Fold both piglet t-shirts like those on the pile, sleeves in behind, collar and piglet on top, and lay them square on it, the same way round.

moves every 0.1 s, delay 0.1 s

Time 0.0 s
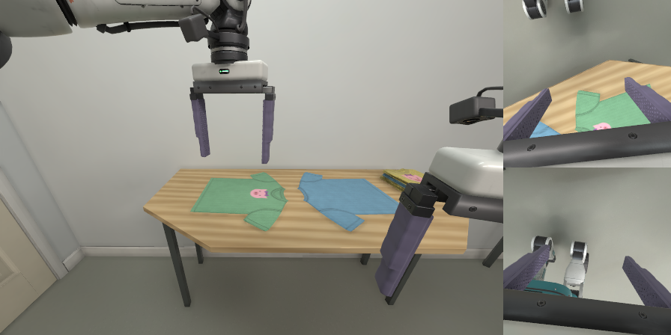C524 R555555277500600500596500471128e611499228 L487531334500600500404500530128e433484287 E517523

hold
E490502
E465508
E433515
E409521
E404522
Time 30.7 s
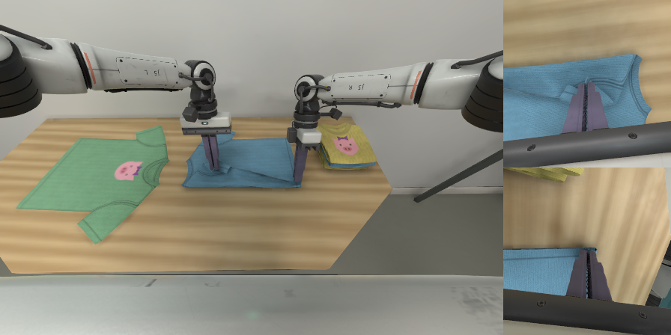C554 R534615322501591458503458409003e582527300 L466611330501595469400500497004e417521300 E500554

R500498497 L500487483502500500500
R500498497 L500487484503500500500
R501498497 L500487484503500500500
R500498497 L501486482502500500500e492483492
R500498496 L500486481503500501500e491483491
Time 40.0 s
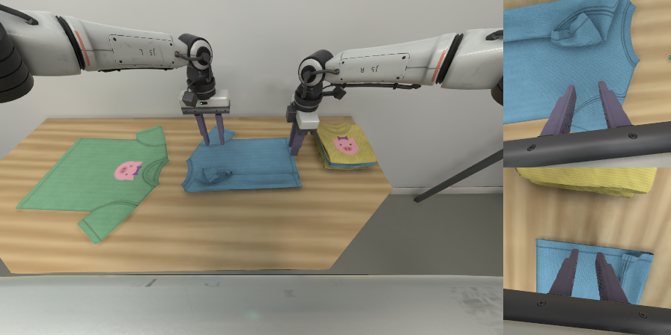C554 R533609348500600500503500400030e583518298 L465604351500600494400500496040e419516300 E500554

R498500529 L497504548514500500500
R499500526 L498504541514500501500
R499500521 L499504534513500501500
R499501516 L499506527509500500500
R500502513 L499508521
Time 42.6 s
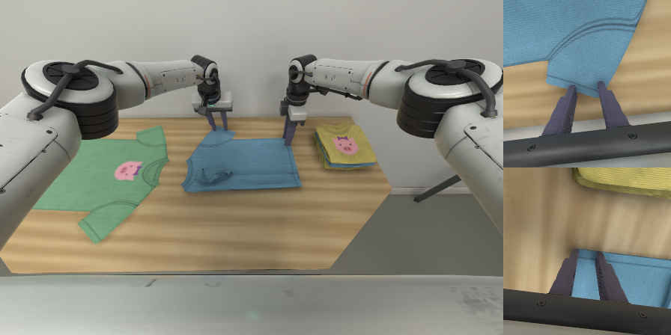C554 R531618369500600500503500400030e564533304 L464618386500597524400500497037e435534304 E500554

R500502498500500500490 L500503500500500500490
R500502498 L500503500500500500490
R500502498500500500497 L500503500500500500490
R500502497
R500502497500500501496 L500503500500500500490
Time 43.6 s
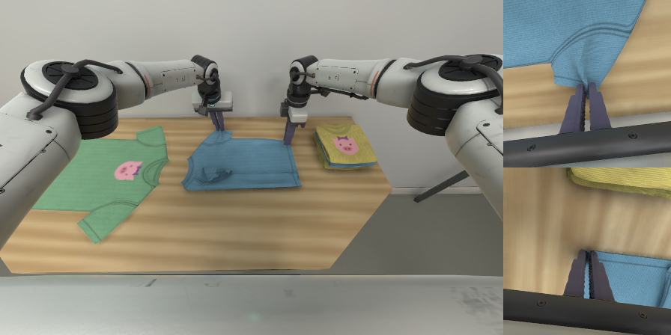C554 R531618366500600500503500400007e567531303 L464618386500597524400500496008e435533304 E500554

hold
R500502499500500500495 L499503500500500500495
hold
hold
hold
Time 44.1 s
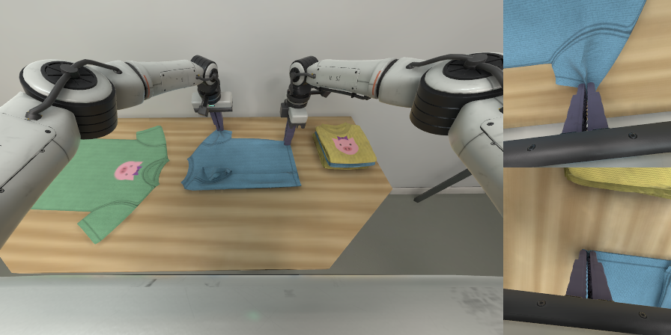C554 R531618366500600501504501400004e568531303 L464618386500597525400501496003e434533304 E500554

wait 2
R501499499502500500500 L500495496501500501500
R501496498505500500500 L500487492502500501500
R501494496506500500500 L499482490503500500500
R500494496506501500500e513484496 L500482489503500500500
R500495496506500501500 L500485489503500500500
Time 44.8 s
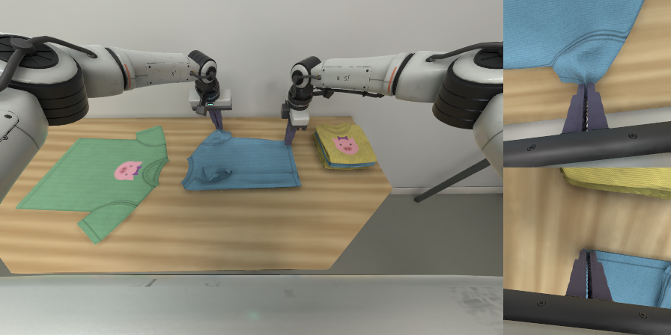C554 R531617365500600508503508400004e573527302 L464612383499596528400500496003e428526303 E500554

R500495496506500501500 L500488488503500500500e487479495
R500495495506500500500 L500489486503500500500
R500496494505500500500 L500489485504500500500e484483493
R500497495506500500500 L500490484505500500500e481488493
R500498495506500500500 L501491483505500500500e483489493
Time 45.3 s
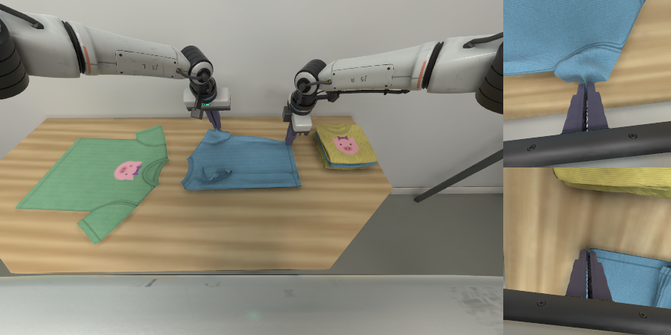C554 R532614362500598519503519402004e580520299 L464605375499593536400500496003e420515300 E500554

R501498494506500500500 L501493483505500500500e484491493
R500498494506500501500 L501496482505501500500e484496494
R500499495506500500500 L501499482505500500500e487498495
R500500495505500500500e509500496 L500501483505500500500e491495495
R500500495506500500500e510503496 L500503483504500500500e493495496
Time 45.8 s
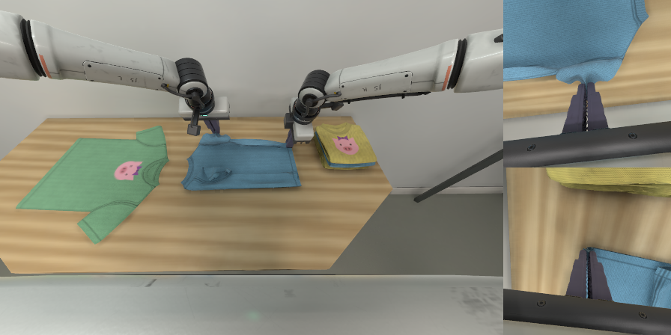C554 R532613359499595530503530405004e584515297 L465603366499589545400501497003e410511296 E500554

R500501495506500500500e510502497 L500504482504500500500e490501496
R500500496506500500500 L499505483505500501500e489508498
R500500496506500500500 L500505484505500501500e490508498
R500500496505500501500 L501505484505500500500e493504498
R500500496504500501500 L500505484505500500500
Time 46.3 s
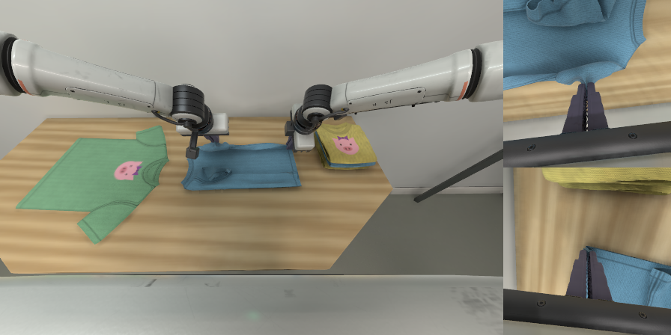C554 R532613357499592540503540408004e589516295 L464605357499585552400500497003e405512294 E500554

R500502496503500500500 L500507485504500500500
R500503496503500500500e505506499 L499508486504500500500
R501502496503500500500e506509499 L499507486504500501500
R501501496503500500500e507507498 L500506487504500501500
R500501496e504506499 L501507488503500500500
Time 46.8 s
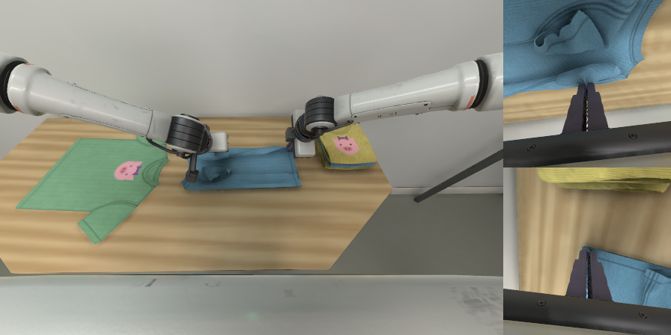C554 R532614354499589546503546411004e592518294 L464608349498580560400500497003e403514294 E500554

R500502497 L500508489503500500500
R500502497 L500507490
L500505491502500500500
L500503494
R500500499
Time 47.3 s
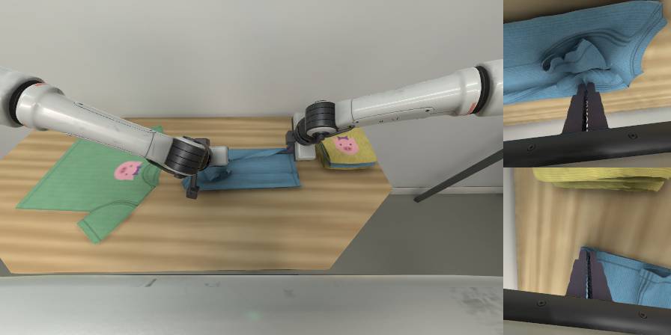C554 R532615353498588547503547412004e593519294 L465611343498577564400500497003e403518294 E500554

hold
hold
hold
R500500499 L500501495
R500501497 L500501491
R500501497 L500501491
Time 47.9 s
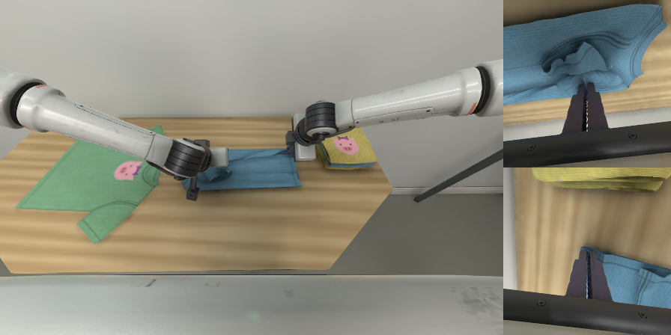C554 R532615352498588547503547412004e593519294 L465612342498577564400500497003e403519294 E500554

R501501497500500500510 L500500494500500500510
R501501498498500500508 L500500496500500500509
R500500498496500499514 L500500498500500500517
R500499499494500499500
R500500499492500500520 L500500499500500500516
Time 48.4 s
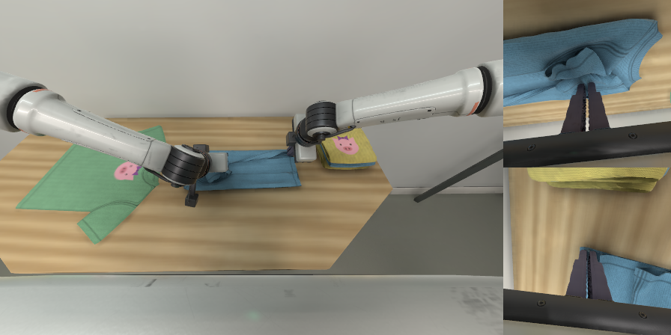C554 R532615351498589545503545411004e593519294 L465612339498577564400500497006e403519294 E500554

R500500498491500500500
R500500496491500500510 L500499500500500500509
R500500496491500500500
R500500496491500500500 L500499500
R500500497
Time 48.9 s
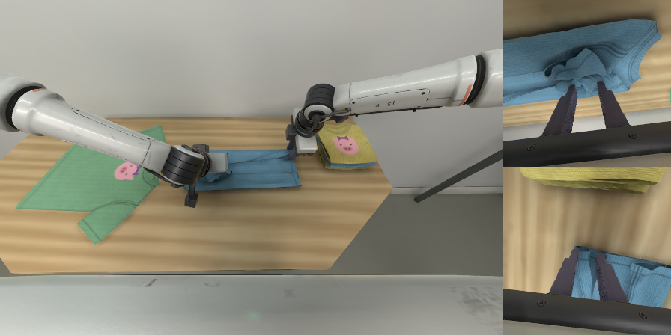C554 R532615350499595531503531405030e591519295 L465612338498577564400500497036e403519294 E500554

hold
hold
hold
R500501496495500500500 L500498500497500500500
R500501492490500499500 L500496499494500500500
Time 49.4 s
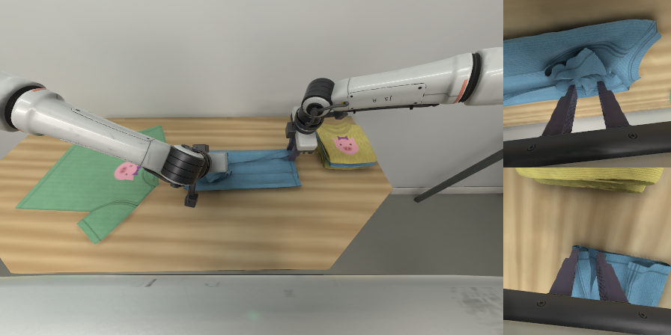C554 R532615349499597525503525403030e590519295 L465612338498577564400500497036e403519294 E500554

R500501490488500499500 L500494499493500500500
R500502488489500500500e494501503 L500492498493500500500
R500501486492500500500 L500490499493500500500
R501499486494500500500 L500489499493500500500
R501498485495500500500 L500488499493500500500
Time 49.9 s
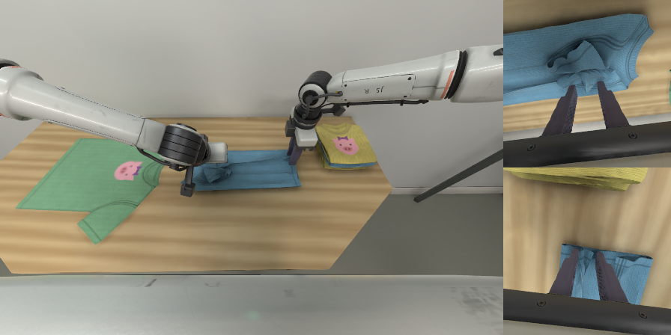C554 R532616343500600506503506400030e588520296 L465608338498584554400500497036e402513292 E500554

R501498485496500500500 L500487499493500500500
R501495486 L501486501492500500500
R501493488499500500500 L502485503490500500500e502487496
R503490489 L503484505489500499500e505489498
R504487489 L504482507490500499500
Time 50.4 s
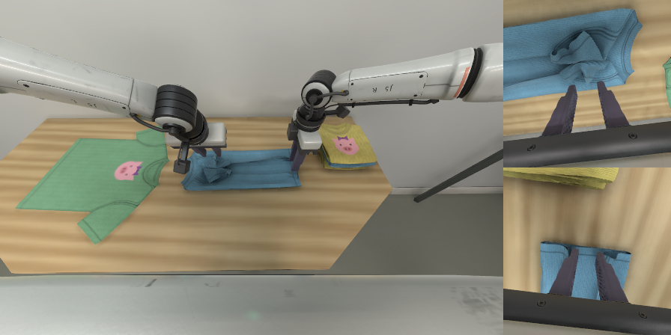C554 R533614335500600500503500400030e590519295 L465600338499591541400500497036e401507290 E500554

R505483489 L504480508490500500500
R505483490 L504480508490500500500
R503489495 L504487505494500500500
R502496498 L501496501498500500500
hold
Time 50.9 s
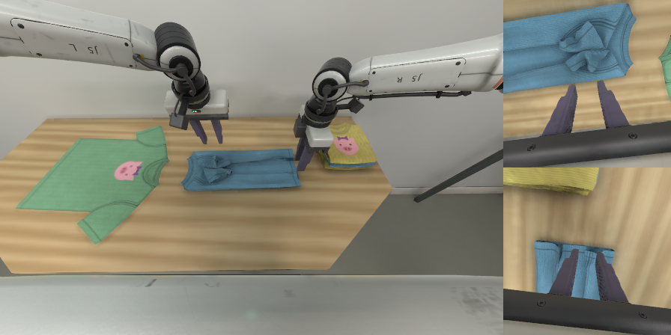C554 R535606330500600501503501400030e595514291 L467591342500597525400500497036e404504291 E500554

R500500500
hold
hold
R499500501 B500500499
R498500501 L501500500 B500500497
R497500501500499500500 L504500501 B500500493
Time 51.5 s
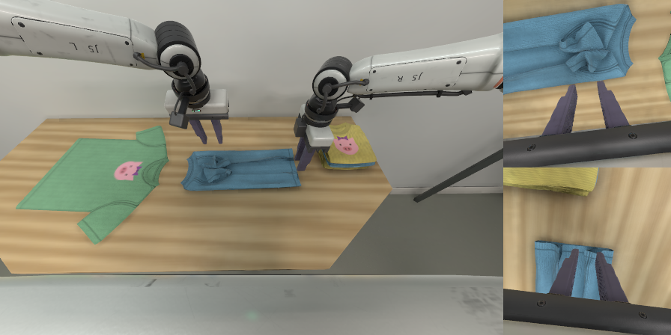C554 R535606330500600500503500400030e595514292 L467591342499597524400500497036e404504290 E500554

R496500501 L506500501500501500500 B500500490
R494500502500499500500 L506500501 B500500487
R492500502500498500500 L506500502500501500500 B500500484
R491500503500497500500 L506500502500502500500 B500500482
R489501503500497500500 L506500501 B500500480
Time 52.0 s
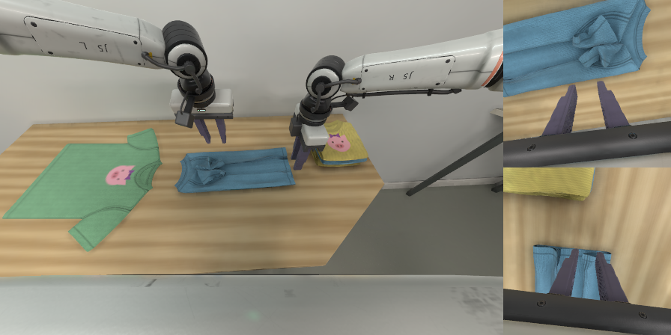C554 R532606331500600500506500400030e592515294 L470591342500597524400500499036e406504291 E500554

R486500504500497500500 L504500501 B500500479
R485500504500496500500 L503500501500501500500 B500500479
R484500504500496500500 L502500500 B500500479
R484500504500496500500 B500500479
R484500503500496500500 B500500480
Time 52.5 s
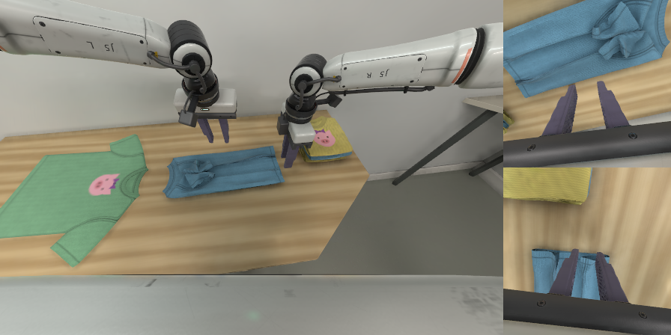C554 R525606333500600500512500401030e586516296 L472591343500597524400500501036e408505292 E500554

R484500503501496500500 L499500500 B500500482
R484500503501497500500 L497500500500499500500 B500500484
R485500503500497500500 L496500500 B500500487
R488500502500497500500e488499503 L495500499500499500500 B500500490
R489500501500497501500e491498502 L494500498500499500500 B500500493
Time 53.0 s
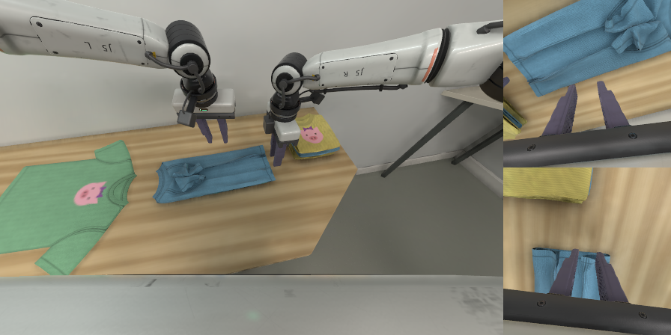C554 R515606335500600500520500402030e578517299 L471591343500597524400500499036e407505292 E500554

R491499501 L493500498500499500500
R493500501500499500500 L494500499500498500500
R495501501500499500500 L494500499
R497500501500499500500 L496500499
hold
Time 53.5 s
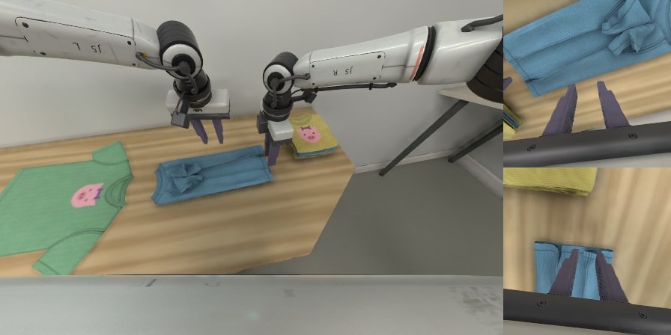C554 R511606335500600500522500403030e574516300 L468591342499597524400500497036e405505291 E500554

L500500500
R500500500
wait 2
R502500497504505502500 L496500502499492499500
R504500494508510504500 L492500504499484497500
R504500493509511505500 L491501505499481497500
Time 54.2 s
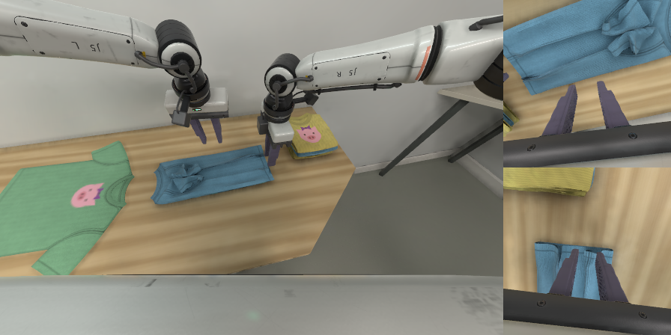C554 R511606335499600502520503402030e576516300 L467591342499597523400500492036e405505291 E500554

R503500493509511505500 L492501505499481497500
R503500494509511505500 L493501505498482497500
R503500494509511505500 L494501505498482497500
R503500494509511505500 L495501505499482497500
R503500494508511505500 L495502505499481497500
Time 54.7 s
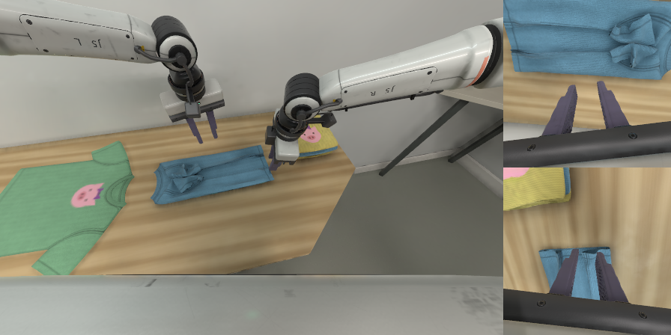C554 R513606331491597523496523403030e585511295 L462591345497598520411506455036e404506291 E500554

R502500495508512505500 L496502504498481497500
R502501496509512504503 L497502504498482497497e504498501
R501500497509511504500 L498501505499482497500
R501500497508511505500 L498501504499482497500
R501500498504513506500e500504501 L498502503499482497500
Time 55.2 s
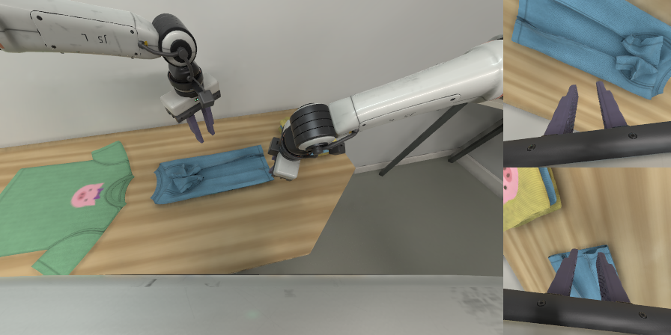C554 R514606328490591541473537411033e588510294 L460592348496599516433509426033e406506292 E500554

R500500498501514507500 L499502503499482497500
R499501498499513507500 L499502502499481497500
R499501499499513507500 L499502501499481497500
R499501499499513507500 L500502502499482497500
R499501498499513507500 L501502502500482497500
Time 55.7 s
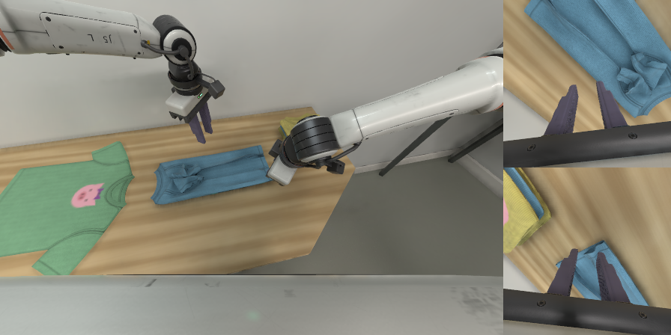C554 R514606327489589545447533422033e589514294 L460594349497599512464510407033e407507293 E500554

R499501499499514507500e500504501 L503502502501482498500
R499501499499513507500 L504502502501481498500
R498501499498513507500 L504503502501481498500
R498502499498513507500 L505503502500481498500
R499502499499513507500 L507503502500482497500
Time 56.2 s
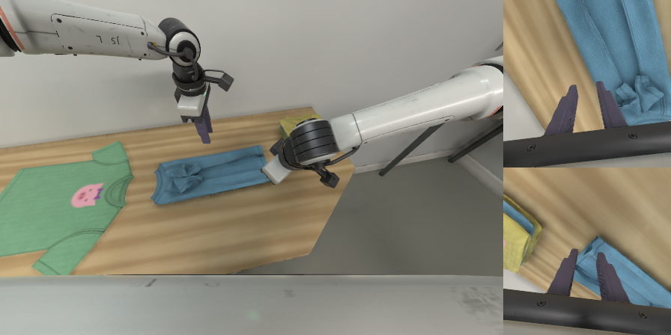C554 R513607327489588545425522438033e590517295 L461595350497599512500512401033e409507294 E500554

R499502499499513507500 L508504503501482497500e508498502
R498502498499513507500 L508504503501481498500
R498502499499514507500 L509503503501481498500
R498501500499513507500 L510504502500481498500
R499501500499513507500e498504501 L510504503500482498500
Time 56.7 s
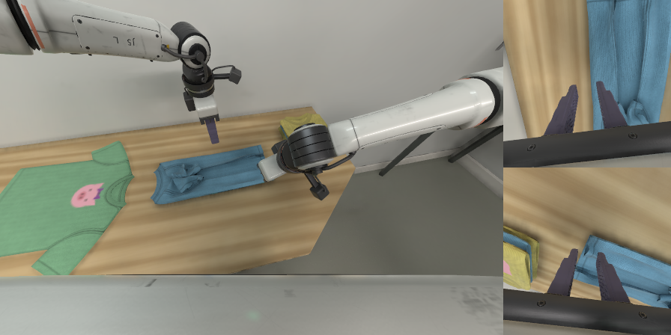C554 R513608326489588546409510459033e591522295 L466597351497599512535512407033e414507295 E500554

R499502499499513507500 L510504503501482498500
R499502499499512506500 L510504503501481498500
R499501500499508504500 L510505503501481497500
R499501500 L511505503501482497500
R499502499 L512505502501482498500
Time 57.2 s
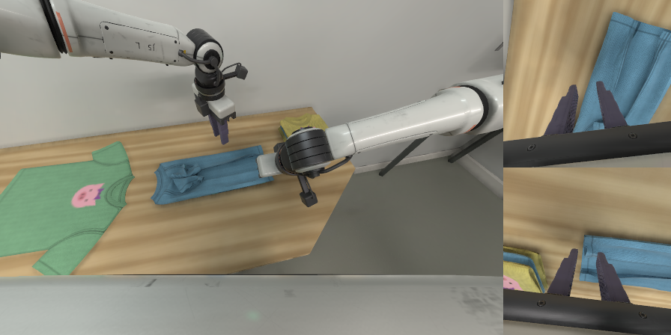C554 R512609326489588547402499478033e590525296 L472600353497599512566511426033e420508297 E500554

L513505502501481498500
R500502500499500499500 L514505503501481498500
L515506503500482498500
R499501500 L516506504500482497500
R499501500 L518506504501481497500
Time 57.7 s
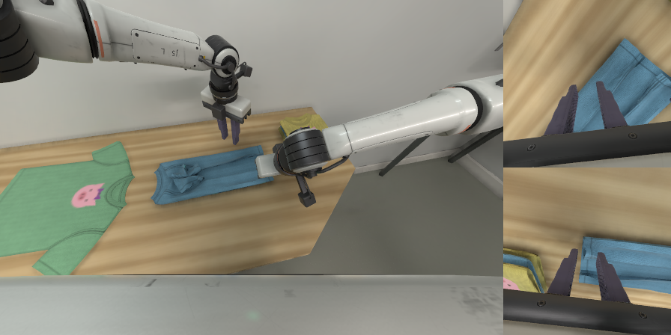C554 R512610326490588546402500478033e590525296 L479603354497599511588508454033e428510299 E500554

R499501500499500500500 L519507504501481498500
R500502500 L520508504501482498500
L521508504501482498500e522505500
R500501500 L522508504501482498500e525507500
R499501500 L523508504501482498500e524510500
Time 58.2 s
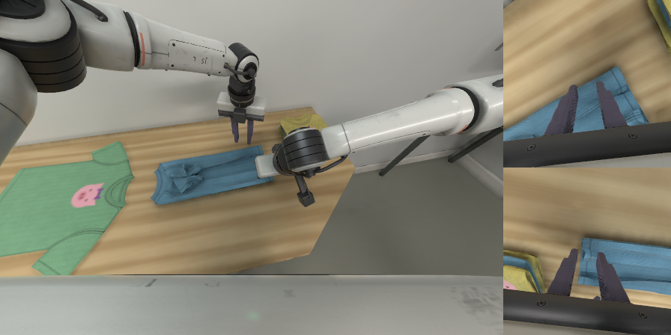C554 R511610326490589545402500478033e589526296 L490606357497599512599504488033e439513301 E500554

R499501500499499500500 L523508504501482497500
R500502500 L524508505501481497500e523517501
L523508504500483498500e522521500
R500501500 L514506502500490499500
hold
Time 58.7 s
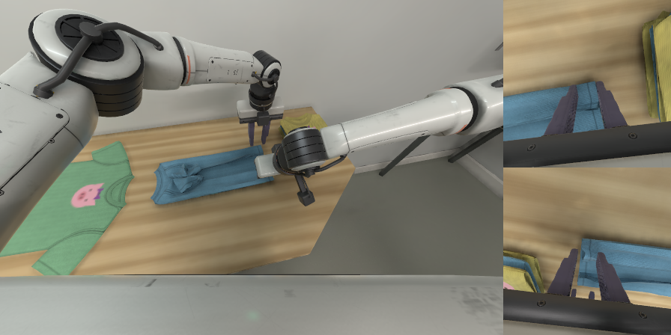C554 R511611326489589544403500477033e589526296 L503611359497599511598500521033e452522301 E500554

hold
hold
R497504498499500500500 L498505498
R494508497 L496509495
R495508498499500499500 L495511495
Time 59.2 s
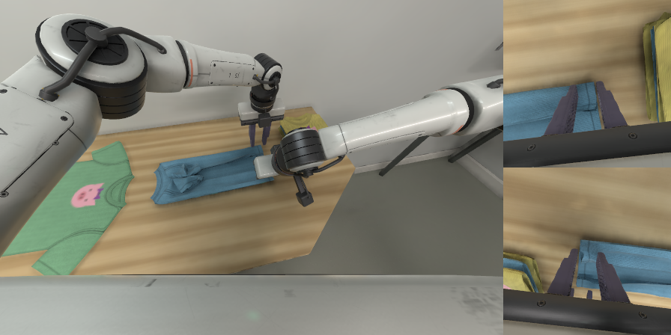C554 R510612325489589544403500477033e589526297 L502612358497599512597500522033e452522301 E500554

R497507498499500499500 L497509497
R498507499 L498508498
R499506500 L500506500
R500505500 L500505500
R500504500 L500505500
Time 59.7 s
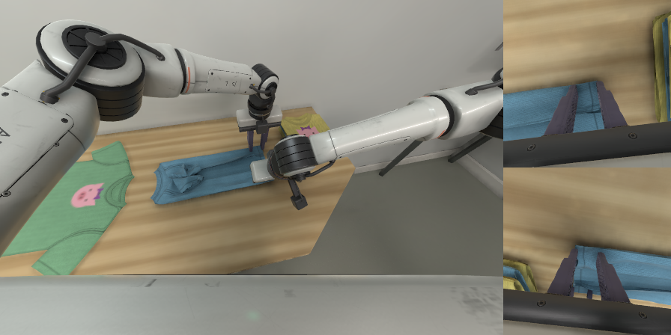C554 R509615325490590543403500477033e586529298 L501617357497599512598500522033e451524302 E500554

R500504500 L500504500e497507501
R500504500 L500503500e496507501
hold
L500503500
hold
hold
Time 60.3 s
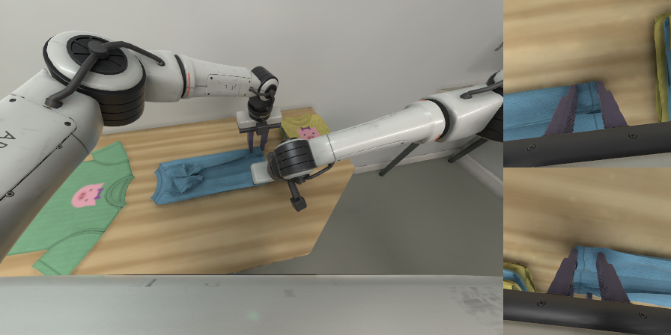C554 R509617325490590543403500477033e586530298 L501618357497599512598500522033e450526302 E500554

R499501500499500500496 L499503500500500500495
R498501500499500500490 L498503499500500500490
R497501500500500500490 L497503499500500500490
R497501499500500500490 L497503499500500500490
L497503499500500500495
R498502500500500500493 L497503499500500501492
